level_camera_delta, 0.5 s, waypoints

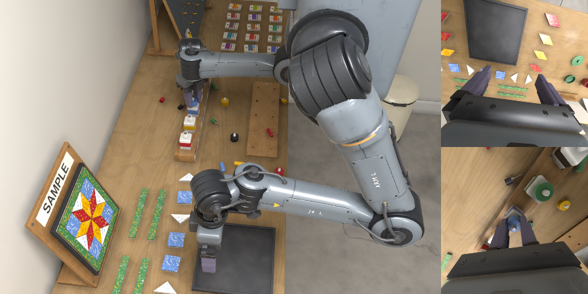R -89 1028 1140, 0 100 0, 75 0 66, 26. L -16 910 519, 0 100 0, -11 0 -99, 94. Base. Camera 1119, 0 74 67, 100 0 0

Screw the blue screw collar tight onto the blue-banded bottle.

R501500500500501500515 B500500500
